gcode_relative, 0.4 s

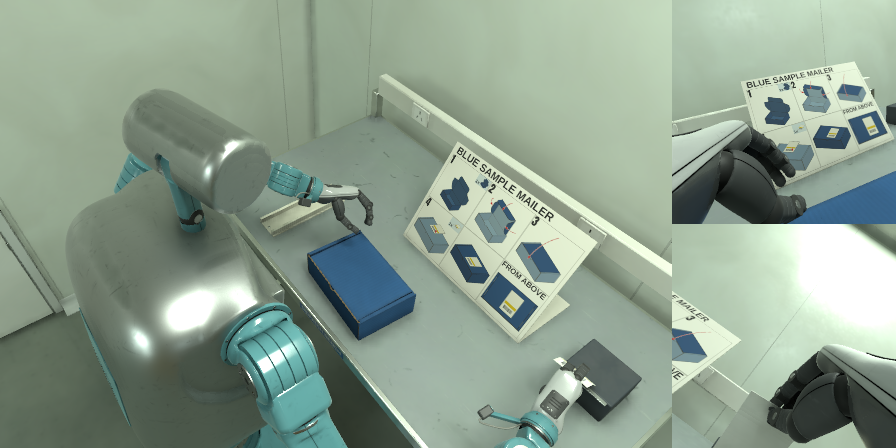R 563 -464 163, 85 16 -50, 51 -1 86, 0, tips 15 41 123, 21 51 125, 4 52 125. L 492 95 147, 16 -59 -80, -97 7 -24, 22, tips 15 -29 124, 21 -65 125, 4 -66 126. Base. Camera -93 -592 1093, 41 56 -72, 81 -59 0

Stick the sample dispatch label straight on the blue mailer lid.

T1 G91 G1 X-24.3 Y82.7 Z8.0 A-0.1 B0.3 C-0.7 S0.0
T2 G91 G1 X0.0 Y0.0 Z0.0 A0.0 B0.0 C0.0 S22.1
